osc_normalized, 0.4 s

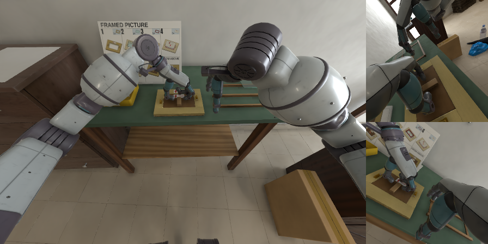R 654 -149 88, 4 0 -100, 100 -2 4, 107, tips 21 -6 154, 30 122 155, 6 121 154. L 728 -9 22, 0 0 -100, 3 100 0, 25, tips 24 -26 133, 25 -88 135, 8 -54 93. Base. Camera 258 -4 415, 64 -3 -77, -5 -100 0

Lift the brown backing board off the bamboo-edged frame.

[-0.078, -0.033, 0.004, 0.005, 0.031, -0.001, -0.85, 0.000, 0.000, 0.000, 0.000, 0.000, 0.000, 0.000, 0.000, 0.000, 0.000, -0.005, -0.026, 0.000, 0.000, 0.000, 0.61, 0.002, -0.013, -0.002, 0.000, 0.000, 0.000, 0.000, 0.000, 0.000, 0.000, 0.000, 0.000]
